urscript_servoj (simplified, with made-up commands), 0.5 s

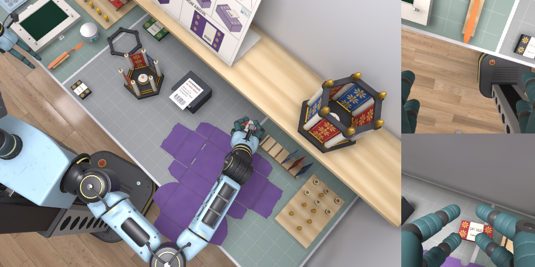R joints 99 113 -98 109 -76 38 -111, 471 -524 183, 81 12 -57, 14 -99 -1, 16, tips 19 -16 131, 19 16 131, -19 16 131, -19 -16 131. L joints 13 92 5 133 -75 102 -45, 326 322 190, 0 0 -100, 0 -100 0, 112, tips 19 66 131, 19 -66 131, -19 -66 131, -19 66 131. Torso joints 633. Base. Camera 121 -524 1154, 25 13 -96, 47 -88 0
right: servoj([1.7306, 1.9756, -1.7152, 1.8941, -1.3244, 0.6644, -1.9346])
right: rq_move(219)
right: set_thumb([0.019, -0.016, 0.131])
right: set_index([0.019, 0.016, 0.131])
right: set_middle([-0.019, 0.016, 0.131])
right: set_ring([-0.019, -0.016, 0.131])
left: servoj([0.2342, 1.6069, 0.0914, 2.3224, -1.3176, 1.7821, -0.7940])
left: rq_move(0)
left: set_thumb([0.019, 0.066, 0.131])
left: set_index([0.019, -0.066, 0.131])
left: set_middle([-0.019, -0.066, 0.131])
left: set_ring([-0.019, 0.066, 0.131])
set_torso([0.633])
set_base([0.000, 0.000, 0.0000])

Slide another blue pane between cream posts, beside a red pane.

right: servoj([1.6875, 1.8968, -1.7085, 1.5652, -1.4319, 0.6081, -1.7915])
right: set_thumb([0.019, -0.017, 0.132])
right: set_index([0.019, 0.017, 0.131])
left: servoj([0.2339, 1.6156, 0.0923, 2.3214, -1.3113, 1.7773, -0.7958])
set_torso([0.632])
set_base([0.000, 0.000, 0.0002])
